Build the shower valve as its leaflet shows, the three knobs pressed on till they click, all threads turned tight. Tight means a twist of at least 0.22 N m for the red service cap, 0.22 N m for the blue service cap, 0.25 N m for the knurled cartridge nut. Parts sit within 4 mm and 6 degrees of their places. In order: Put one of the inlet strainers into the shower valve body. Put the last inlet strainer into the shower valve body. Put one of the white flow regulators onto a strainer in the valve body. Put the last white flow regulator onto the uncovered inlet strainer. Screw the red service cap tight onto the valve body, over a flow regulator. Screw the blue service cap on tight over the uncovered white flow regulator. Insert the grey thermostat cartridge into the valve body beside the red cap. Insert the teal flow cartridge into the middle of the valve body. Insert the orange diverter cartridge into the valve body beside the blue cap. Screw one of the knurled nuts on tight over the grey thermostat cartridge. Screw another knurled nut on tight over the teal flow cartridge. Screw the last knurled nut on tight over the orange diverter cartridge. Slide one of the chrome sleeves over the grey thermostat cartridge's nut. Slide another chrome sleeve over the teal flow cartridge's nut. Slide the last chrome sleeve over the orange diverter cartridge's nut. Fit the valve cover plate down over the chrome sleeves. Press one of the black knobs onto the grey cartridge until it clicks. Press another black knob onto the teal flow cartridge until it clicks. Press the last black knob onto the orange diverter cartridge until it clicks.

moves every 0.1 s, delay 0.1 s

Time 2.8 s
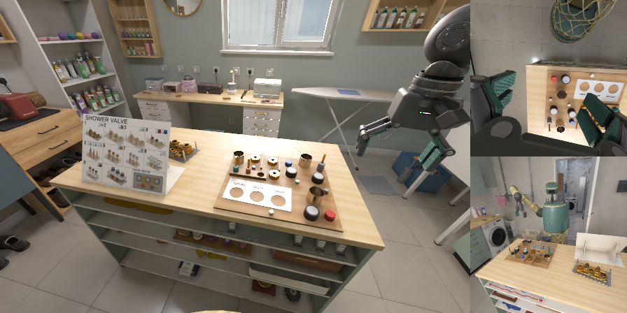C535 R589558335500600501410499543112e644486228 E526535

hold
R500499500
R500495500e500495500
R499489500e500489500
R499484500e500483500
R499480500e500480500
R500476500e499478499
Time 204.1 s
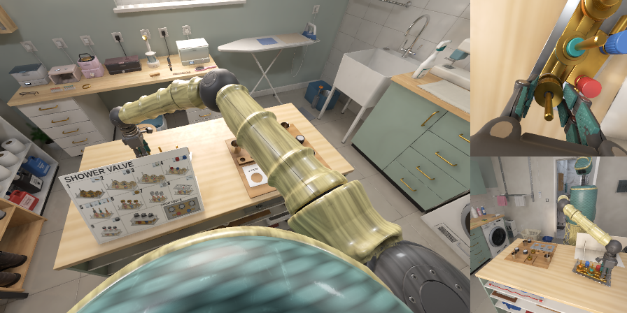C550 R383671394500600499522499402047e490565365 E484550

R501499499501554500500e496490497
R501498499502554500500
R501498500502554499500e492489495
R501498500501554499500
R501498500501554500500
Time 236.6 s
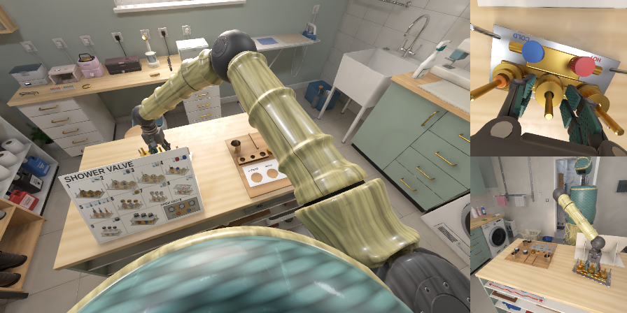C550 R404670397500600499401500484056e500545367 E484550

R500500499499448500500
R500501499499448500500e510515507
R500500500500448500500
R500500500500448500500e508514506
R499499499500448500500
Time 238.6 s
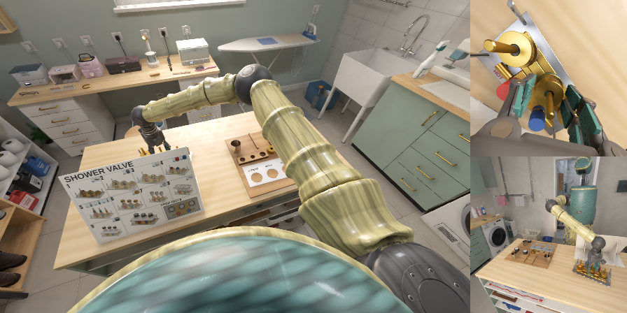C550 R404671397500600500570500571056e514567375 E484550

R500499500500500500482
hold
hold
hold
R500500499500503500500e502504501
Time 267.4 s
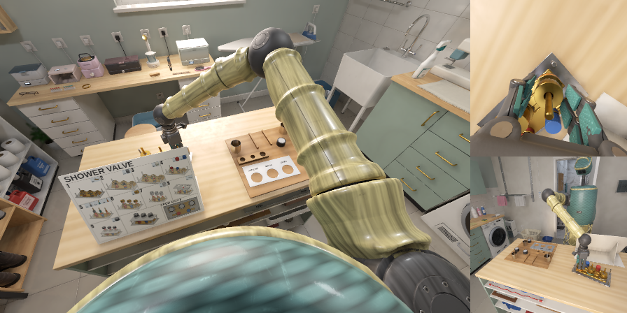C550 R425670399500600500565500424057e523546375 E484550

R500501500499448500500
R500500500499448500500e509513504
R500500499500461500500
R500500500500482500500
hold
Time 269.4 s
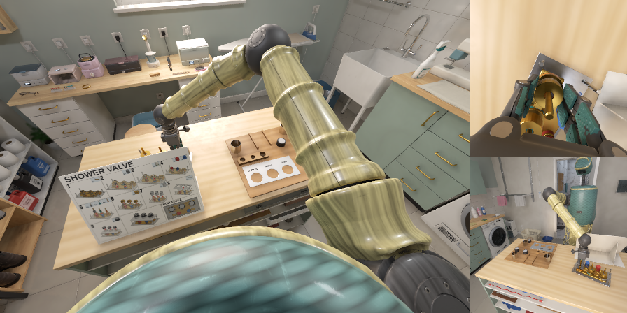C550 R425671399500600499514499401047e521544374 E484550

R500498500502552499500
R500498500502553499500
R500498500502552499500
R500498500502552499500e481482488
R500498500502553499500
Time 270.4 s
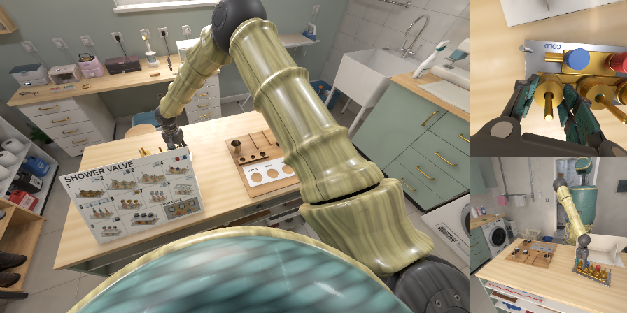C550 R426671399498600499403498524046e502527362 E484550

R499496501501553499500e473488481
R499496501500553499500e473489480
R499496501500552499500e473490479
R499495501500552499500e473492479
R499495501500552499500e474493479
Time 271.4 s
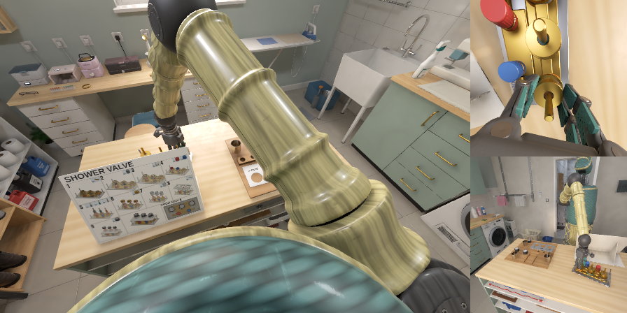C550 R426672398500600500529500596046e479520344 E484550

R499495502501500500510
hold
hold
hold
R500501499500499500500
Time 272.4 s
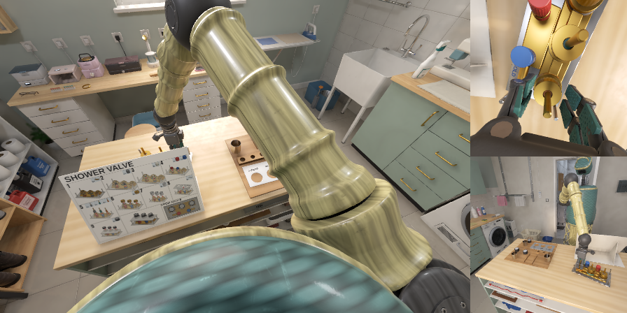C550 R425670399499600500474500597057e485520348 E484550

R499500499499445499500
R500500500499445500500e528511521
R501501499499446500500e528512520
R501501500500446500500
R500500500500445500500e525515518
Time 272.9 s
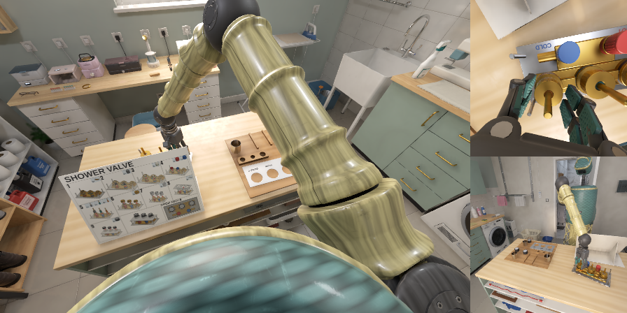C550 R425671399500600500404500528057e498525359 E484550

R500500499499445500500
R500500500499446500500
R500501500499445500500e521518514
R499500499499445500500
R500500499500445500500e520518512
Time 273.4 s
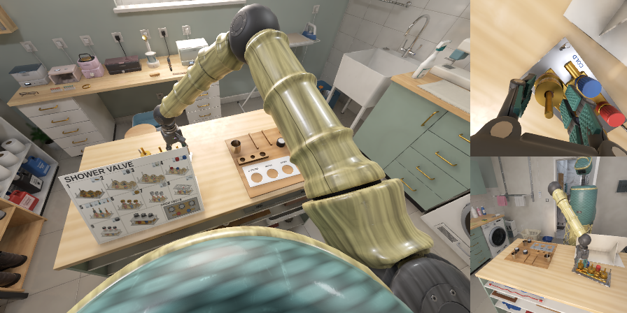C550 R425671399500600499426499432057e511533368 E484550

R500500499500445500500
R500501499499446500500
R499500500499446500500e515517509
R500501500499445500500
R500501500500445500500e513516507
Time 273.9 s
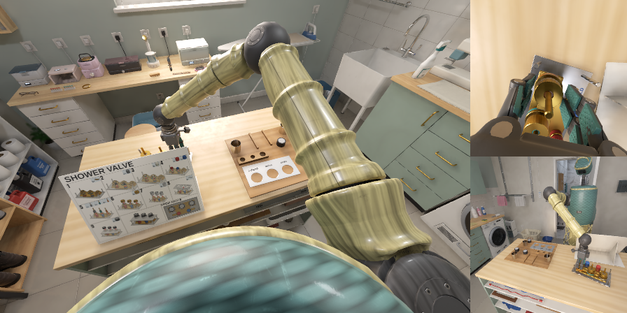C550 R425671399500600499519499402057e520542374 E484550

R500500499500446500500
R499500499499447500500e511514505
R499500500499447500500
R500500500499447500500e510512504
R500500499500448500500
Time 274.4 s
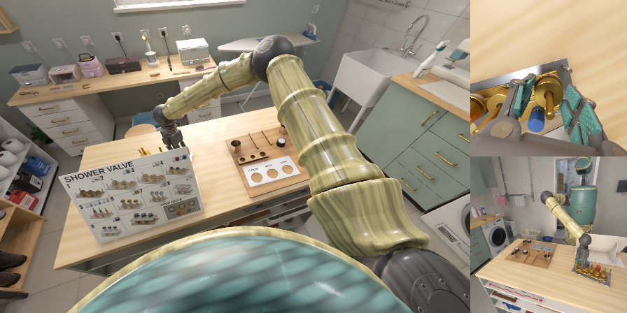C550 R425671399500600500593500463057e526550377 E484550

R500500499500448500500e509513504
R500500500499456500500
R500501500499476500500
R500500500500493500500
hold
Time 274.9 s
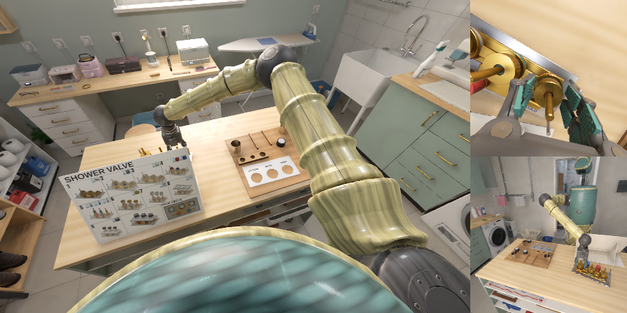C550 R425671399500600500595500532057e529555378 E484550

R500499499500500500482
hold
hold
hold
R500500500500508500500
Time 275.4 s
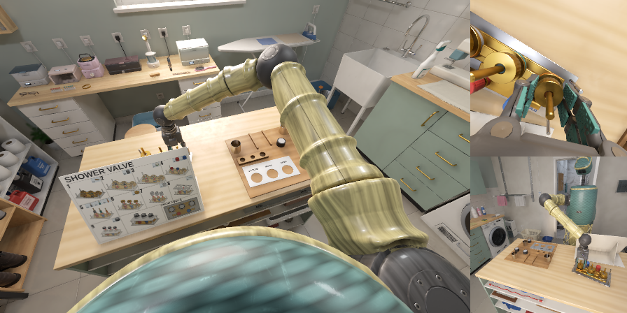C550 R425671399500600500595500532047e529555378 E484550

R500500500501528500500e496494498
R500500500501545500500
R500500500501552500500e493490497
R500500500501553500500
R500499500501552500500e491487496
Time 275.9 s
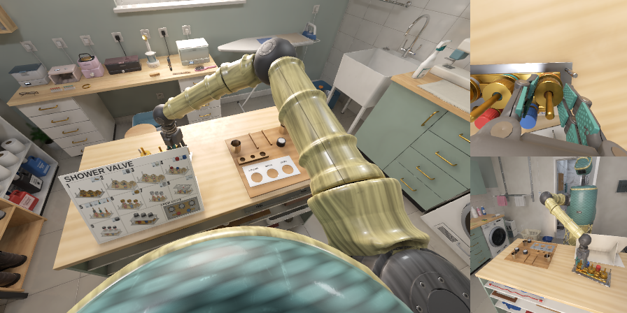C550 R425671399500600500594500467047e527551377 E484550

R500499500501553500500
R500499500501553500500e490486495
R500499500501552500500
R501499500501552499500e488486494
R501499500502553499500
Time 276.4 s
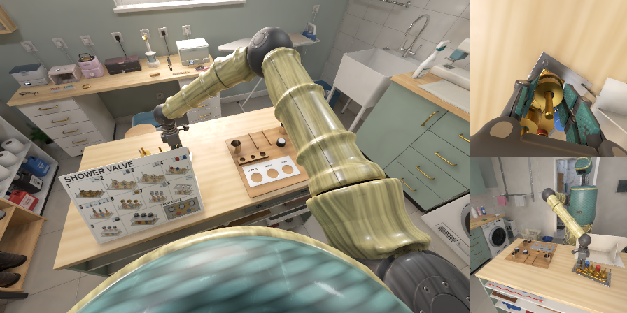C550 R425671399500600499526499403047e522545375 E484550

R501499500502552499500e486483492
R501498500502552499500
R501498500502552499500
R501498500502553499500e481481488
R500498500502553499500
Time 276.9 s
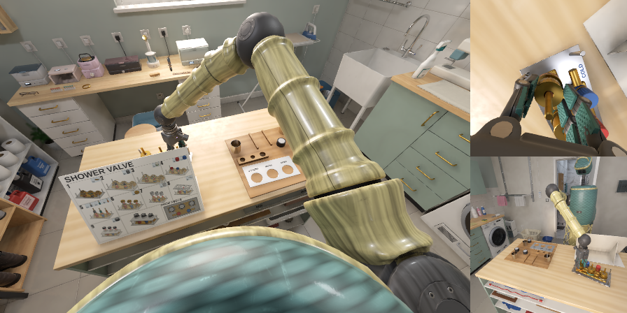C550 R425671399499600498434498425047e515537371 E484550

R500498500501553499500
R500497500501552498500e476481484
R500497500501552498500
R500497500501552499500e475483483
R500497500501552499500
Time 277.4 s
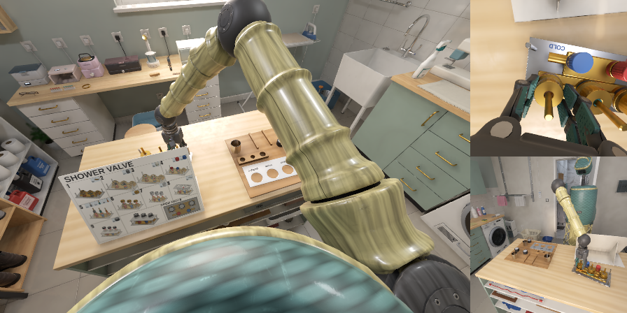C550 R425671398498600499401498513047e505529364 E484550

R500496500501552498500e473486481
R499496500501552498500e473488480
R499496500500553499500e473489480
R499496501500553499500e473490479
R500496501501553500500e474492480
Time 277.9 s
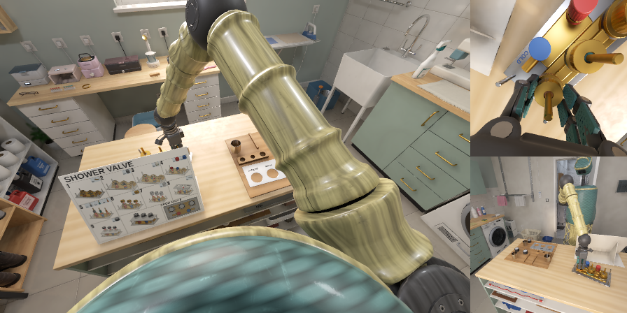C550 R426671398499600500454500589047e492522354 E484550

R499497501501546500500
R499497501500527500500
hold
hold
R500498501500502500511
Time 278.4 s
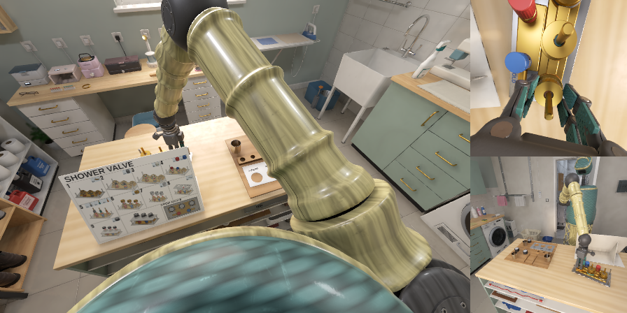C550 R426671398500600500503500600047e483520348 E484550

hold
hold
hold
hold
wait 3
R503491500
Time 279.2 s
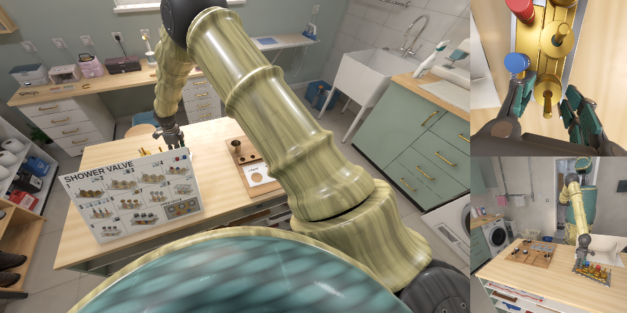C550 R425671399500600500505500600058e483520347 E484550

R509483501500499500514
R522480503
R533485504500499500500
R539490506500499500500e528483507
R538495506500498500500
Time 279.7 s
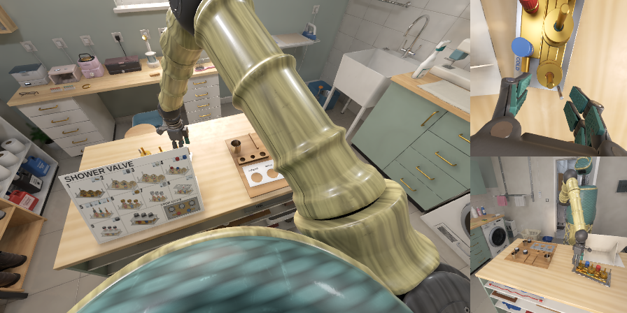C550 R434664400500600500504500600072e489512347 E484550

R532497505
R527498504
R530499505
R537500506500499500500e526494509
R546499509500498500500e533493511
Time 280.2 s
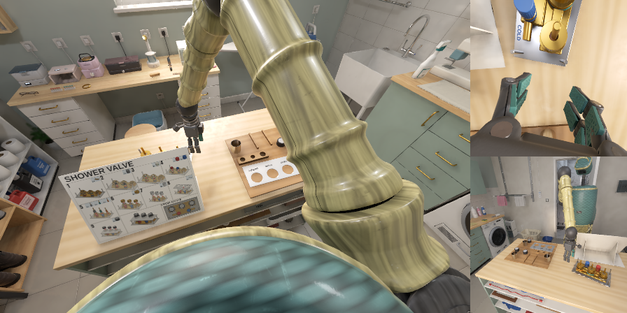C550 R452662403500600501502499600072e501507351 E484550

R552499511499498500500e536493511
R549498512e534495510
R542499511500498499500e530497508
R534499511
R528500509
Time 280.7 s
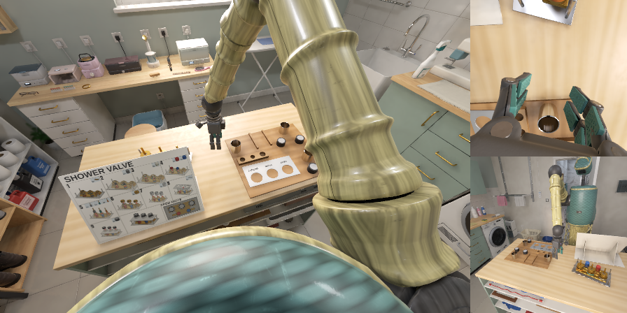C550 R476661410499600500498500600072e519504356 E484550

R527500509500499500500
R529501510
R530502511500499500500
R528504510e521504507
R519507507e515506507
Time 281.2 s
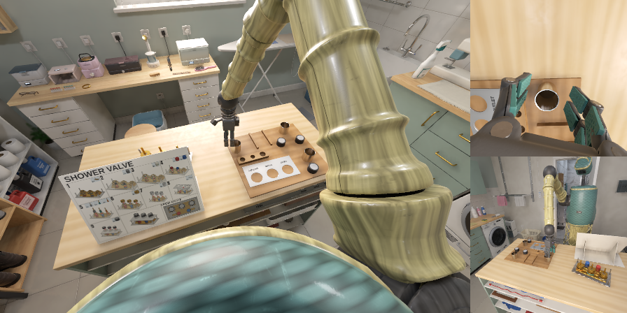C550 R492662416499600500496500600072e530504360 E484550

R511509504500499499500
hold
R501501500
hold
hold
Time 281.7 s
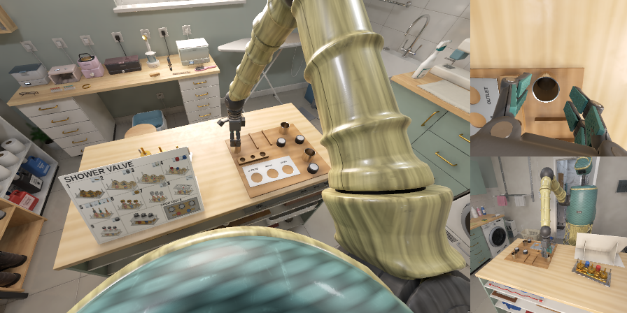C550 R498665418500600500495500600072e534506362 E484550

hold
R499500500
hold
hold
hold
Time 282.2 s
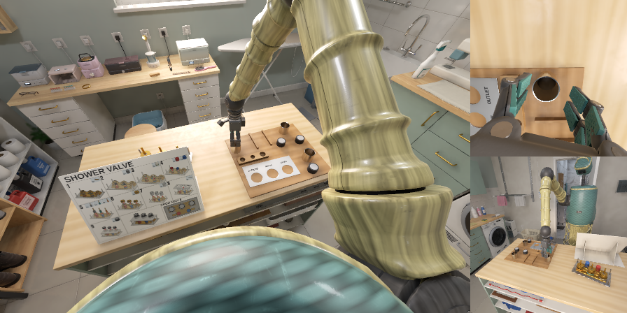C550 R498665418500600500495500600072e534506362 E484550

hold
hold
R501510497
R503521496
R502524497
R500519499
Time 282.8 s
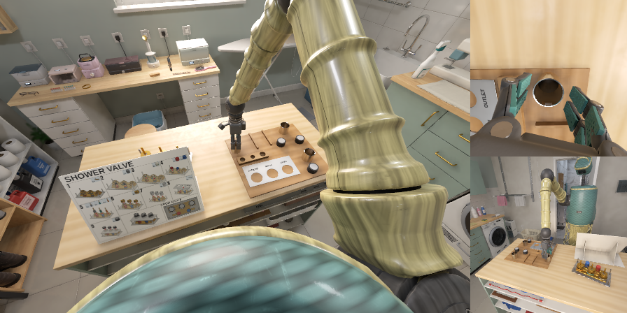C550 R498671417500600500495500600072e533509363 E484550

R500510499
hold
R500499500
R500500500500500500478
hold
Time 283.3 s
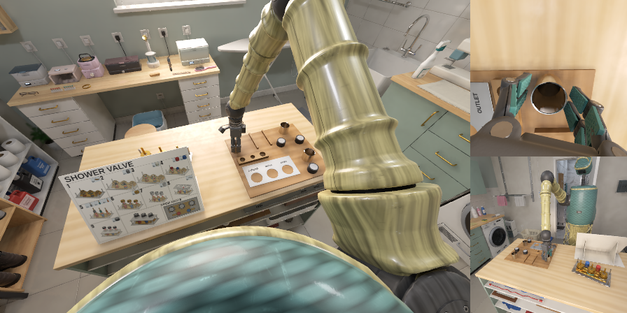C550 R498675417500600500495500600072e532513365 E484550

hold
hold
R499499500500500500494
hold
hold
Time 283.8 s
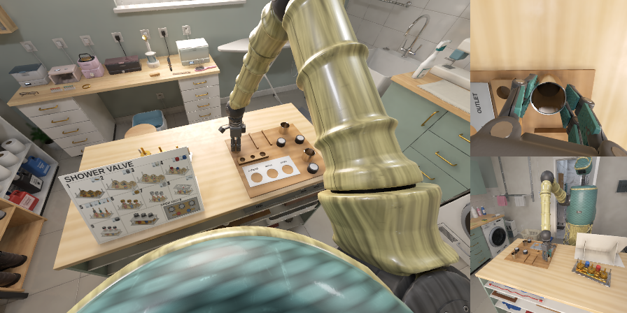C550 R498675417500600500495500600053e532513365 E484550

hold
R500491499
R500480499e507486493
R500466500e511476488
R500457499e512471484
R500451500e513467481
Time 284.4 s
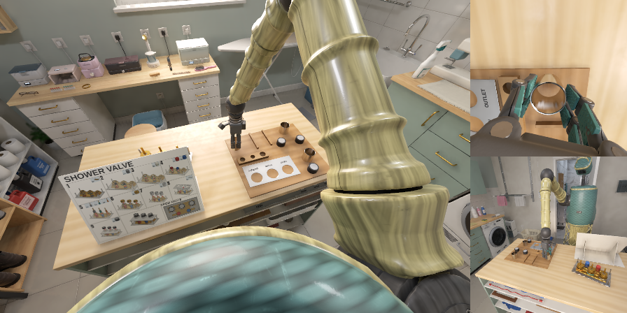C550 R498667417500600500495500600053e534507362 E484550

R499451499e513468480
R497457499
R494465499500498500500
R483478497500493500500
R470489496499488500500
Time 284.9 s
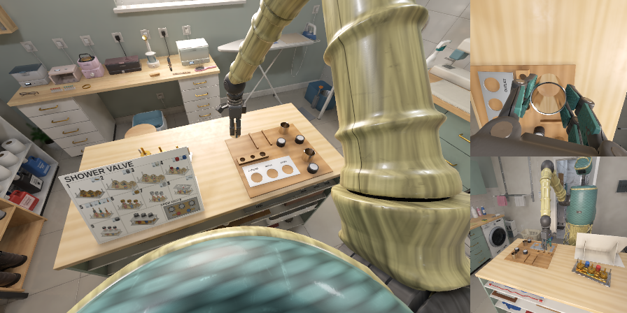C550 R497643417500600501494499600053e539492353 E484550

R455497493499482500500e484506502
R444499492500478500500e480509504
R438500490500475500500e475511504
R434500489500473500500e472514505
R433501488500473500500e472516505
